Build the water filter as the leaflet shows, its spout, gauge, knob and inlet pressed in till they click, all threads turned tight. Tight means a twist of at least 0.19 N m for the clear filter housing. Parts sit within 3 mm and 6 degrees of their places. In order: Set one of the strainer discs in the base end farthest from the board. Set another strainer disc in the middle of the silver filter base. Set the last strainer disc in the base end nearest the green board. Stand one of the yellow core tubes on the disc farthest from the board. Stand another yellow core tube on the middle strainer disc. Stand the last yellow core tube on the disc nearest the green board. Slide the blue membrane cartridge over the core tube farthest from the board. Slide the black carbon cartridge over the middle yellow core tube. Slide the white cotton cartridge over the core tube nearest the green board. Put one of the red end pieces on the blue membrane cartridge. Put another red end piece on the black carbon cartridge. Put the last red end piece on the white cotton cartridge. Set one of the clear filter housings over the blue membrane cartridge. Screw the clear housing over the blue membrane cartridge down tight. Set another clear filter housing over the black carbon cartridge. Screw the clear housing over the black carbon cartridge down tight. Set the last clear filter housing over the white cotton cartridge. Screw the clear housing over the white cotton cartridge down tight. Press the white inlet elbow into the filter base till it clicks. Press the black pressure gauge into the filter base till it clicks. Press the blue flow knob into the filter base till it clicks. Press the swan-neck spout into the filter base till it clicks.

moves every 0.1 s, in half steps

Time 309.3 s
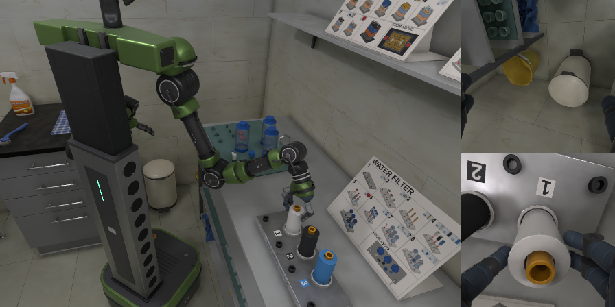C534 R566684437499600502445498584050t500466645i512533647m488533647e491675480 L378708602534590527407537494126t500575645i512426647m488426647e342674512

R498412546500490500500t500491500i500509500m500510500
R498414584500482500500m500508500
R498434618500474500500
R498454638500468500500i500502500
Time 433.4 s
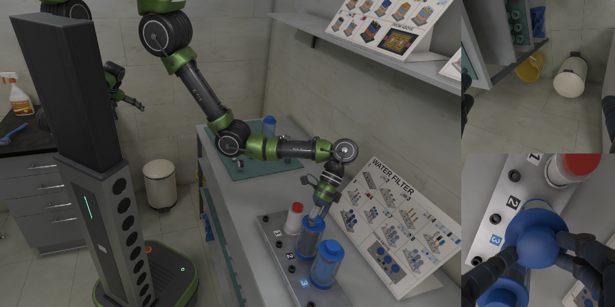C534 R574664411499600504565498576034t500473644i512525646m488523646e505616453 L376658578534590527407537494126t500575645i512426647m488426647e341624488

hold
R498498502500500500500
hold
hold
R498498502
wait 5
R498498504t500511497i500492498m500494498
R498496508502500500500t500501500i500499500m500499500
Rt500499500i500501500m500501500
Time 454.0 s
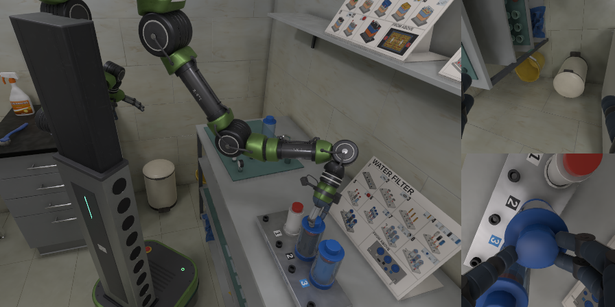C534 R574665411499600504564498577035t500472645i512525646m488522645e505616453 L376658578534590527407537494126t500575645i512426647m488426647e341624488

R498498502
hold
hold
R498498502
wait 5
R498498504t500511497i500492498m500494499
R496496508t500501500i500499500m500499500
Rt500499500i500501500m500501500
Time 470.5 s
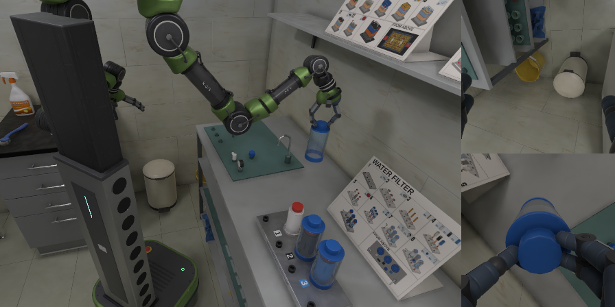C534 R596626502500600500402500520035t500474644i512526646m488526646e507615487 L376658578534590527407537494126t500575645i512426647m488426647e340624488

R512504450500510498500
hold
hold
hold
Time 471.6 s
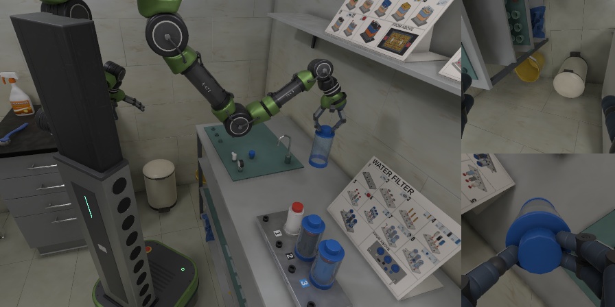C534 R598627496501600500403501524035t500474644i512526646m488526646e508615484 L376658578534590527407537494126t500575645i512426647m488426647e340624488

hold
hold
B497503496
B487510482
B475520465
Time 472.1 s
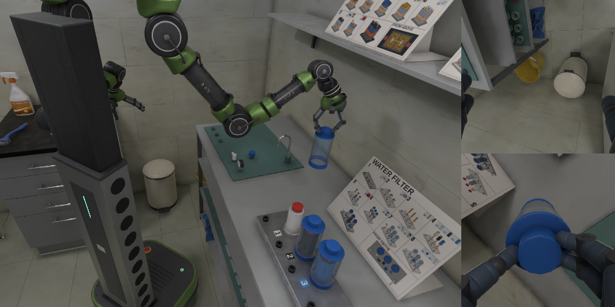C534 R598628494500600500403500525035t500474644i512526646m488526646e505615481 L376658578534590527407537495126t500575645i512426647m488426647e338624488

B464528450
B459533443
B459532443
B465528451
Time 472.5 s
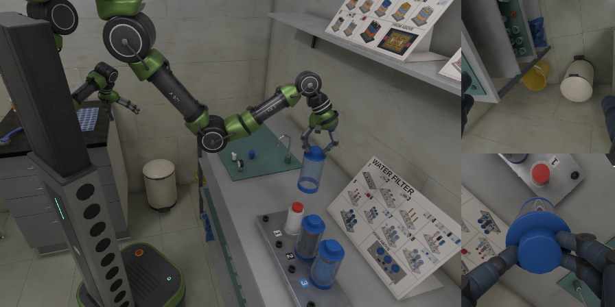C534 R574627450501600500409501541035t500474644i512526646m488526646e484616456 L370657571539590521408538510126t500575645i512426647m488426647e320623488

B476519465
B489509484
hold
hold
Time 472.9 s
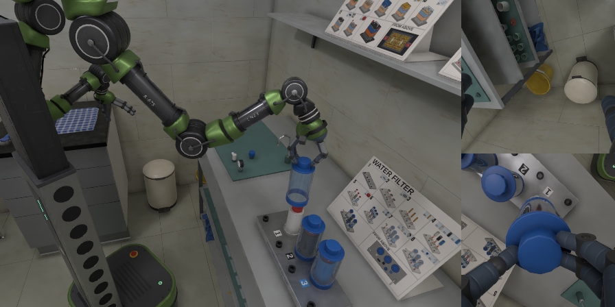C534 R563626437501600500412501547035t500474644i512526646m488526646e475615448 L368658570541590518409538516126t500575645i512426647m488426647e314624492

hold
hold
hold
hold
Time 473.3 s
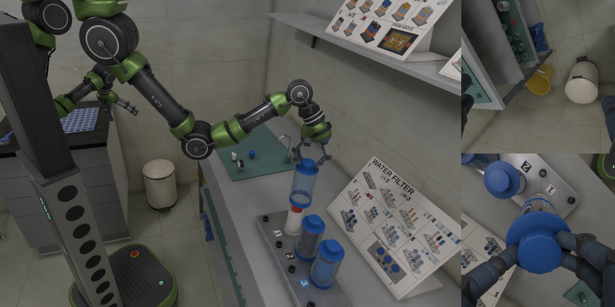C534 R566627437500600500412500547035t500474644i512526646m488526646e475615447 L370658570540590518409537516126t500575645i512426647m488426647e314624490

hold
hold
hold
hold
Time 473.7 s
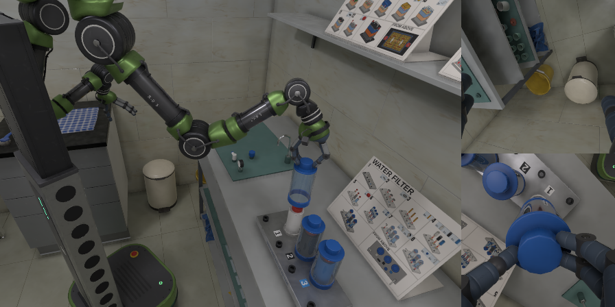C534 R565627438501600500412501547035t500474644i512526646m488526646e475615448 L370658570540590518409537516126t500575645i512426647m488426647e313624491

R496496498
hold
hold
R496494500
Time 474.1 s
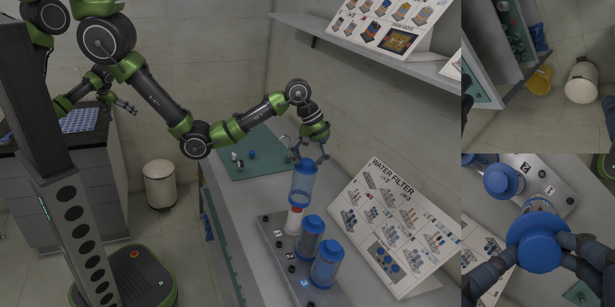C534 R566627437501600500412501547035t500474644i512526646m488526646e475615448 L370658570540590518409537516126t500575645i512426647m488426647e314624491

R498494498500502500500
R500504498
R498514498
R496514498
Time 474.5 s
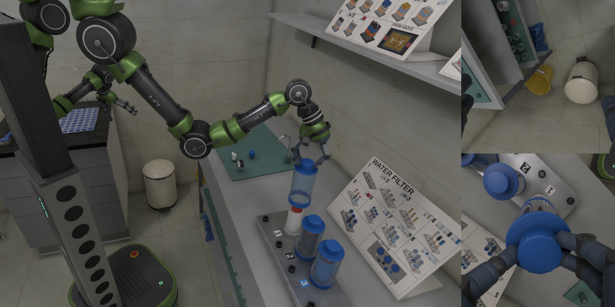C534 R566628437500600500412500547035t500474644i512526646m488526646e475615447 L370658570540590518409537516126t500575645i512426647m488426647e313624491

hold
R494500500
hold
hold
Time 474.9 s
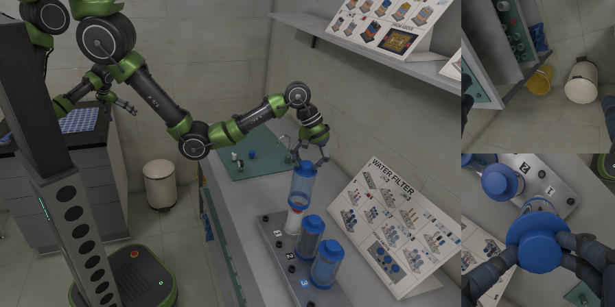C534 R565629437500600500412500548035t500474644i512526646m488526646e474616447 L370658570540590518409537516126t500575645i512426647m488426647e313624491

hold
R498502500
R498508500
R496516500
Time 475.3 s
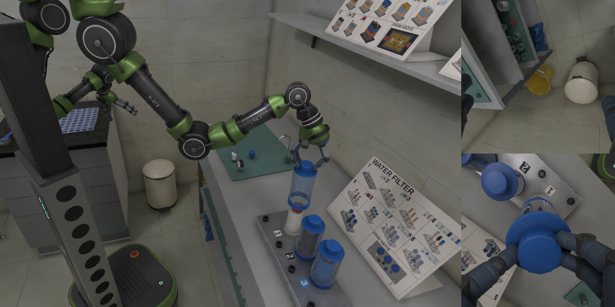C534 R566630437500600500412500548035t500474644i512526646m488526646e474616447 L370658570540590518409537516126t500575645i512426647m488426647e313624491

R496526500
R496534500500496500500
R496544500500492500500
R496558500500488500500
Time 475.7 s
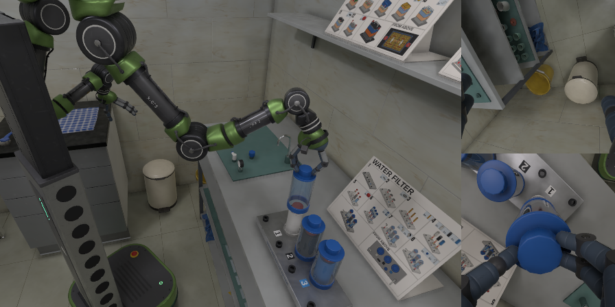C534 R566635437500600500411500546035t500474644i512526646m488526646e472617447 L370658570540590518409537516126t500575645i512426647m488426647e314624491

R496572500500484500500
R496584500500482498500
R496592500500480498500
R496588500500482498500
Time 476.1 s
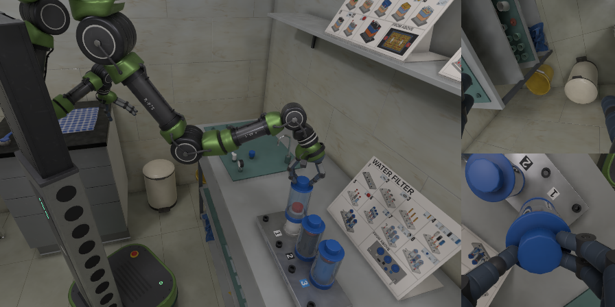C534 R566648437500600500407500538035t500474644i512526646m488526646e467620447 L370658570540590518409537516126t500575645i512426647m488426647e313624491

R496578500500484498500
R496562500500486498500
R496546500500490500500
R496528500
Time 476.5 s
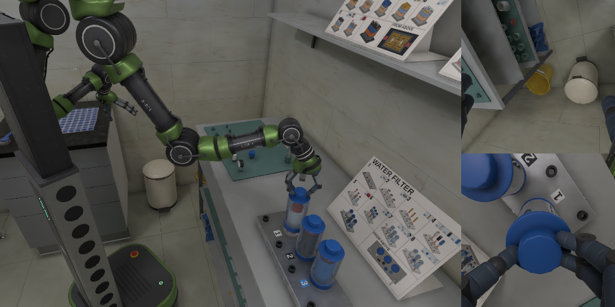C534 R566660437500600500405501530035t500474644i512526646m488526646e464622447 L370658570540590518409537516126t500575645i512426647m488426647e313624491

R496512500500496500500
hold
hold
hold
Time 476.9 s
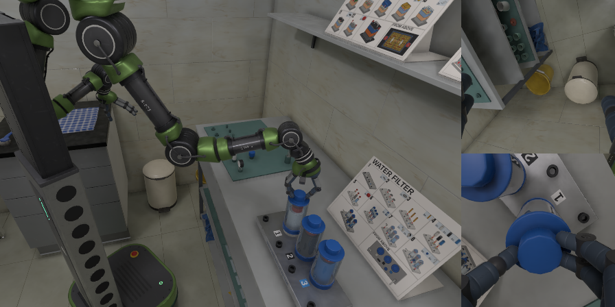C534 R566662437500600500404500529035t500474644i512526646m488526646e464622447 L370658570540590518409537516126t500575645i512426647m488426647e313624491

R498498500
R498500500
R498504500
R496508500
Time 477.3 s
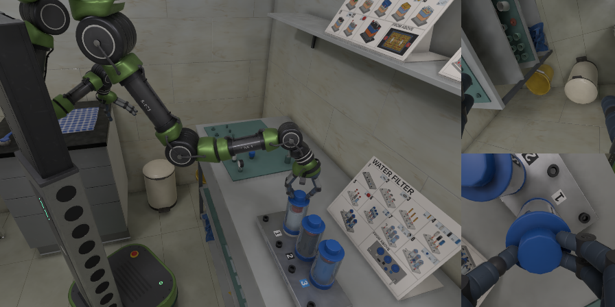C534 R566662437500600500404500528035t500474644i512526646m488526646e464622447 L370658570540590518409537516126t500575645i512426647m488426647e313624491

R496510500
R496510500
hold
hold
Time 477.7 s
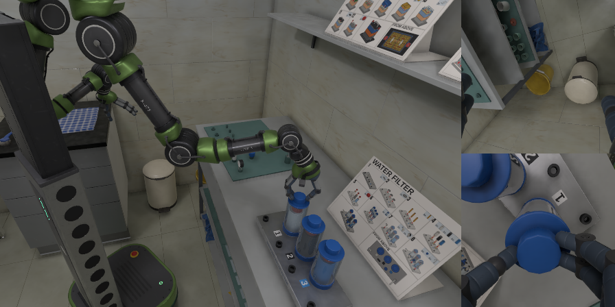C534 R566664437500600500404500529035t500473645i512525646m488525646e464622447 L370658570540590518409537516126t500575645i512426647m488426647e313624491

hold
hold
R494498500500542500500
R494498500500582500500
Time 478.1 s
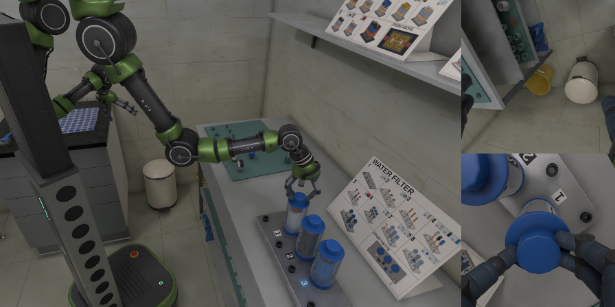C534 R566664437500600500407500537035t500473645i512525646m488525646e464622447 L370658570540590518409537516126t500575645i512426647m488426647e314624491

R494498502500616500500
R494498502498630500500
R496498502498636498500
R496498502498638498500
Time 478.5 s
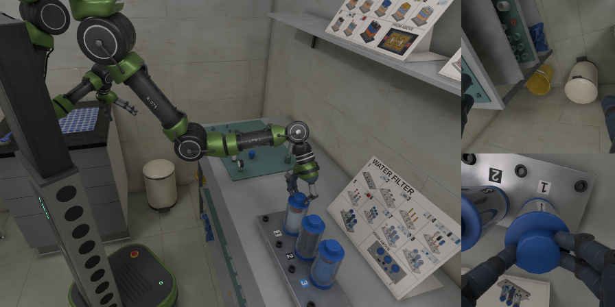C534 R566665437500600500451500587035t500473645i512524646m488525646e470619450 L370658570540590518409537516126t500575645i512426647m488426647e314624491

R496498502498640500500
R496498502498640500500
R498498502498640502500
R498496502498632502500
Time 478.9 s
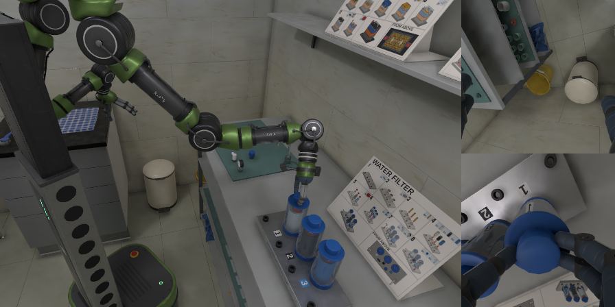C534 R566665437501600500524499597035t500473645i512524646m488525646e482610451 L370658570540590518409537516126t500575645i512426647m488426647e314624491

R496496502498598502500
hold
hold
hold
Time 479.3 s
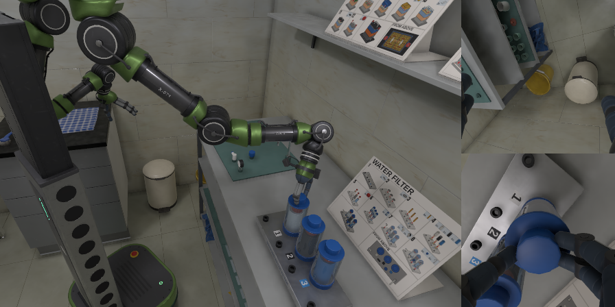C534 R566665437500600499554501584035t500473645i512524646m488525646e489603451 L370658570540590518409537516126t500575645i512426647m488426647e314624491

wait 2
Rt500514496i500490497m500490497
Rt500505499i500496499m500496499
Rt500499500i500501500m500501500
R498498502500492500500t500498500i500502500m500502500
R498498500500460500500t500497500i500503500m500503500
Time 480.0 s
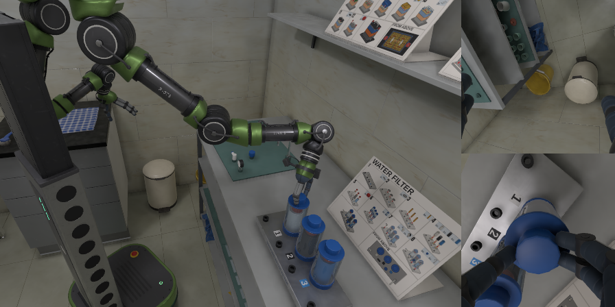C534 R566665437500600500555501584038t500471645i512526646m488526646e489603451 L370658570540590518409537516126t500575645i512426647m488426647e314624491

R498498500500420500500t500497500i500504500m500504500
R496498500500390500500
R496498498500374500500
R494498498498368500500
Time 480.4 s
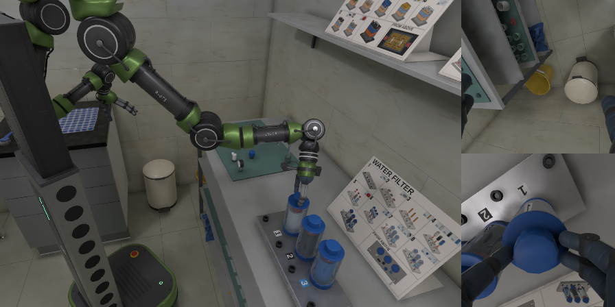C534 R566665438499600501508500600045t500467645i512529646m488530646e481610451 L370658570540590518409537516126t500575645i512426647m488426647e313624491

R494498498498366498500
R494498498498364498500i500502500m500501500
R496496496498364498500m500502500
R496496498500366498500i500502500
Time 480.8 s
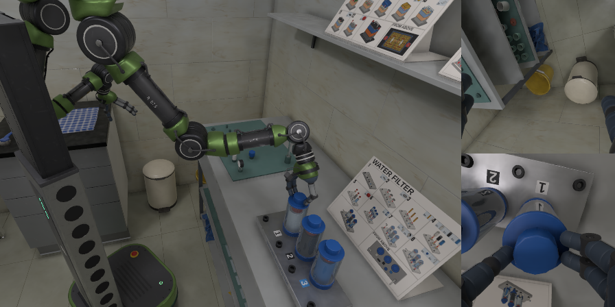C534 R566665438499600500446499584046t500467645i512530646m488530646e470619450 L370658570540590518409537516126t500575645i512426647m488426647e313624491

R498496496500372496500
R498496498500406496500
Rt500499500
hold
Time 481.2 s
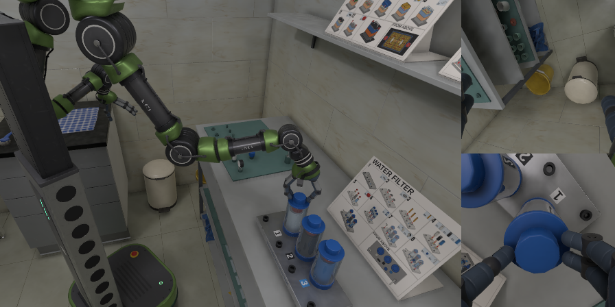C534 R566665437500600500406500534047t500467645i512532646m488532646e464622447 L370658570540590518409537516126t500575645i512426647m488426647e313624491

hold
Ri500501500
hold
Rt500504500i500496500m500497500
Rm500496500
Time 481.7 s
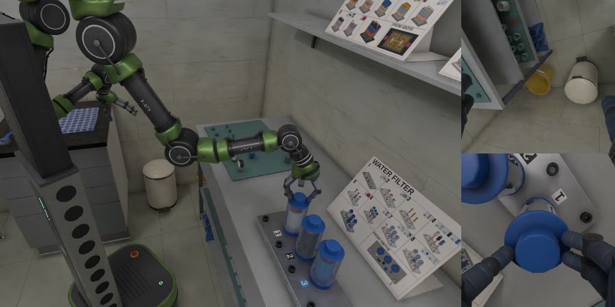C534 R566665437501600500405501531047t500467645i512532646m488531646e463623447 L370658570540590518409537516126t500575645i512426647m488426647e313624491

Rt500504500
Rt500504500i500496500m500496500
Rt500499500i500496500m500496500
R496498500500502500500i500496500
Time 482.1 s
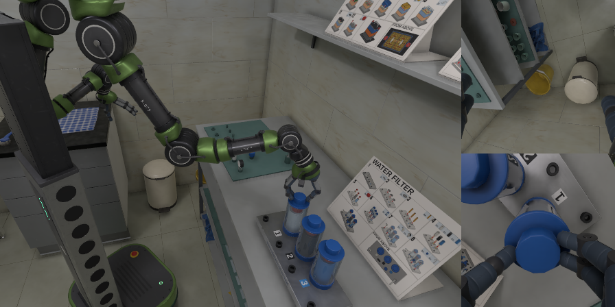C534 R566665437501600500405501531040t500470645i512527646m488527646e463622447 L370658570540590518409537516126t500575645i512426647m488426647e313624491

R496498500500508500500t500505499
R496498500500542500500t500513497i500492498m500493499
R498498500500580500500t500520494i500487496m500488497
R498498500500612500500t500519494i500487496m500488496
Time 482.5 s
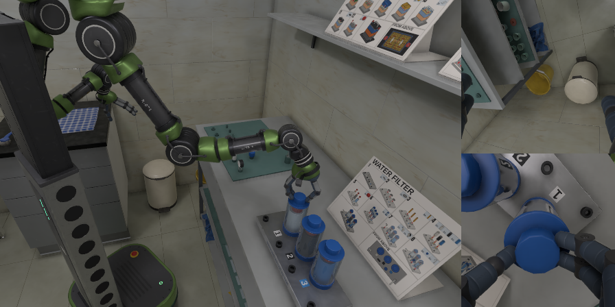C534 R566665437500600500409500541036t500471645i512525646m488525646e465622448 L370658570540590518409537516126t500575645i512426647m488426647e313624491

R496498500498628500500t500520494i500486496m500487496
R496498500498634500500
R496498500498638500500
R496496500498638500500
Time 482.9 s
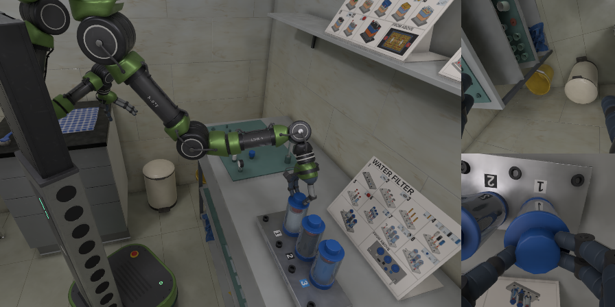C534 R566665437500600501454499589035t500472644i512525646m488524646e473617450 L370658570540590518409537516126t500575645i512426647m488426647e314624491

R496496500496638500500
R496496500496638502500
R496496500498632502500
R496496500498598502500
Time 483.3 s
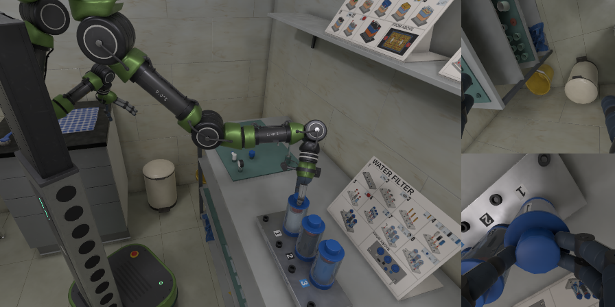C534 R566665437500600500527500596035t500472644i512525646m488524646e485606451 L370658570540590518409537516126t500575645i512426647m488426647e314624491

hold
hold
hold
hold
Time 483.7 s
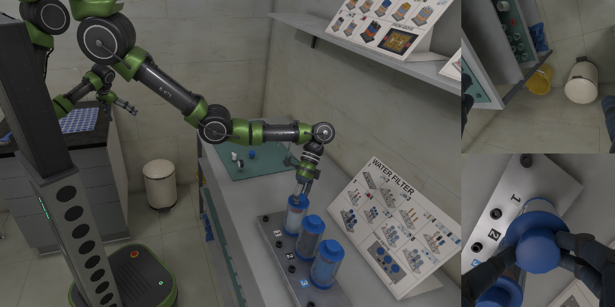C534 R566665437500600500557501582035t500472645i512525646m488524646e490602450 L370658570540590518409537516126t500575645i512426647m488426647e314624491

hold
Rt500514496i500489497m500490497
Rt500505499i500496499m500496499
Rt500499500i500501500m500501500
R496496500500492500500t500498500i500502500m500502500
R496498500500458500500t500497500i500503500m500503500
R496498500500420500500t500497500i500504500m500504500
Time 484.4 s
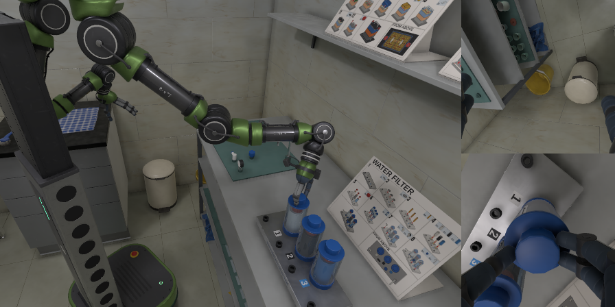C534 R566665437500600500552500585040t500469645i512527646m488527646e489603450 L370658570540590518409537516126t500575645i512426647m488426647e314624491

R496498500500388500500i500503500
R496498500500372500500i500503500m500503500
R494496500498366498500i500503500m500503500
R494496498498364498500
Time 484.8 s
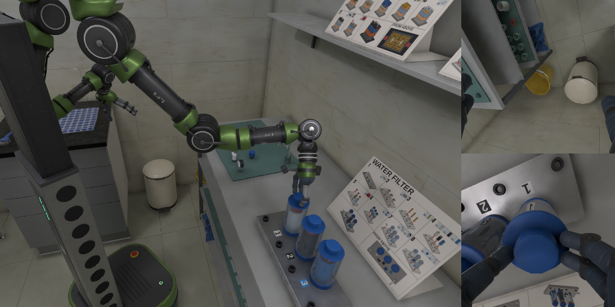C534 R566665438499600501491499600046t500467645i512531646m488530646e478613451 L370658570540590518409537516126t500575645i512426647m488426647e313624491

R494496498498364498500
R496496496498364498500m500501501
R496498498500364498500t500499501
R498498498500370496500
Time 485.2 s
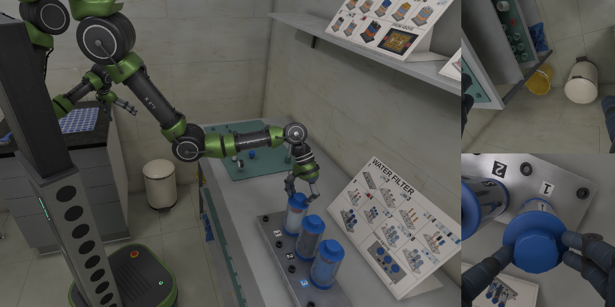C534 R566665438499600500426499567048t500467645i512532646m488532647e467620449 L370658570540590518409537516126t500575645i512426647m488426647e313624491

R498496498500404496500
hold
R498496498
R498498498500492498500
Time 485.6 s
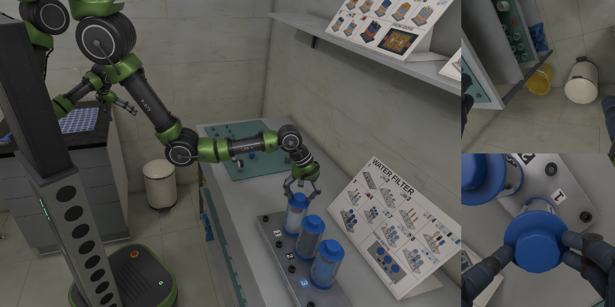C534 R566665437500600500405500532049t500466646i512532646m488532647e464622447 L370658570540590518409537516126t500575645i512426647m488426647e313624491

hold
hold
hold
Rt500505500i500496501m500495500
hold
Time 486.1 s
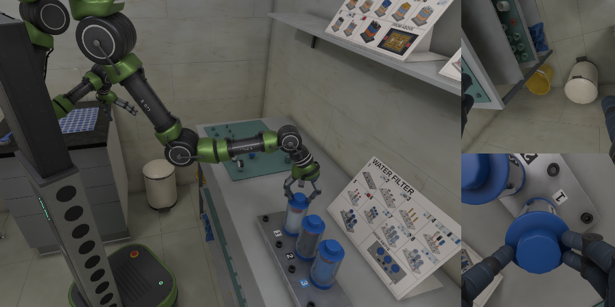C534 R566665437501600500405501531047t500467646i512531646m488531647e463623447 L370658570540590518409537516126t500575645i512426647m488426647e313624491

R496498500500502500500t500506500i500495500m500495500
Rt500505500i500494500m500495500
Rt500505499i500496499m500496499
R496496500500508500500t500512496i500492498m500492498
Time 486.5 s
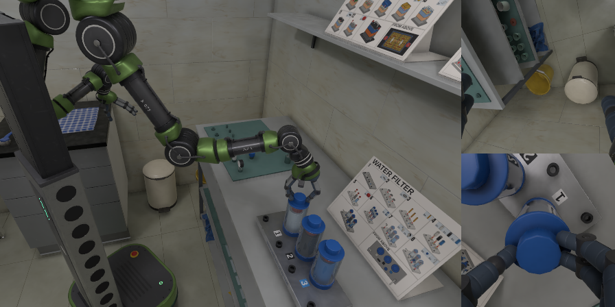C534 R566665437501600500405501531038t500471646i512527647m488527647e463623447 L370658570540590518409537516126t500575645i512426647m488426647e313624491

R496498500500542500500t500519493i500487496m500487496
R496498502500580500500m500487496
R496496502500612500500t500519494i500486496m500486496
R496496502500628500500t500519494m500485496
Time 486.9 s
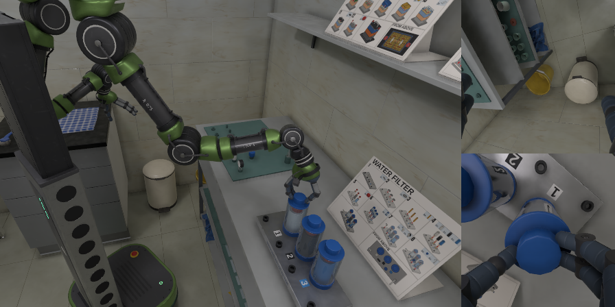C534 R566665437500600500420500560035t500473645i512525646m488525646e466621448 L370658570540590518409537516126t500575645i512426647m488426647e314624491

R496496502498636500500
R496496502498638500500
R496496502496638500500
R496496502496638500500
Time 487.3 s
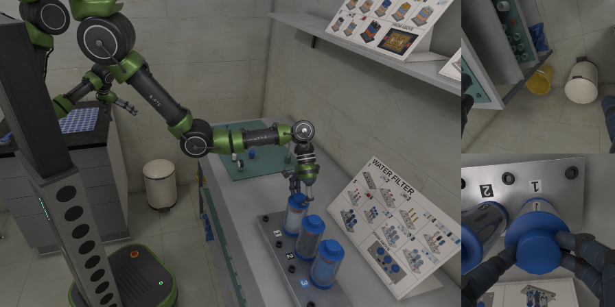C534 R566665437500600501480499598035t500473645i512525646m488525646e476614451 L370658570540590518409537516126t500575645i512426647m488426647e314624491

R496496502496638500500
R496496500498632500500
R496494500498598502500
hold
